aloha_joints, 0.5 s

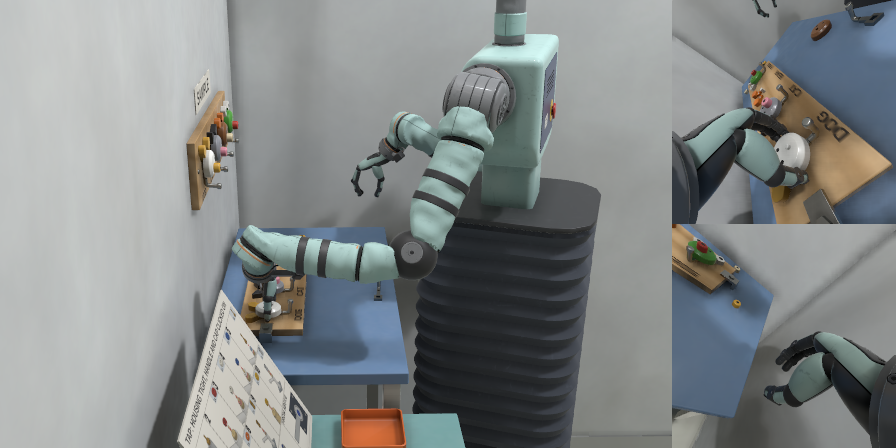R joints -4 13 -15 128 32 -102 50, 358 -199 936, 0 0 -100, 100 0 0, 31, tips 12 17 104, 20 61 105, 5 61 105. L joints 9 31 9 81 98 -104 -45, 393 365 868, 1 0 -100, -37 93 0, 44, tips 12 -7 104, 20 -63 105, 6 -63 104. Torso joints 372. Base. Camera -243 1709 1639, 32 -87 -37, -94 -34 -1
[0.161, 0.546, 0.164, 1.419, 1.714, -1.818, -0.785, 0.54, 0.012, -0.007, 0.104, 0.020, -0.063, 0.105, 0.006, -0.063, 0.104, -0.068, 0.224, -0.258, 2.238, 0.554, -1.773, 0.871, 0.39, 0.012, 0.017, 0.104, 0.020, 0.061, 0.105, 0.005, 0.061, 0.105, 0.372, 0.000, 0.000, 0.000]

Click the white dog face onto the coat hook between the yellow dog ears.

[0.153, 0.563, 0.155, 1.453, 1.733, -1.832, -0.747, 0.36, 0.016, -0.048, 0.092, 0.018, -0.045, 0.100, 0.005, -0.044, 0.098, -0.068, 0.223, -0.257, 2.241, 0.556, -1.777, 0.872, 0.38, 0.012, 0.017, 0.104, 0.020, 0.061, 0.105, 0.005, 0.061, 0.105, 0.371, 0.000, 0.000, 0.000]
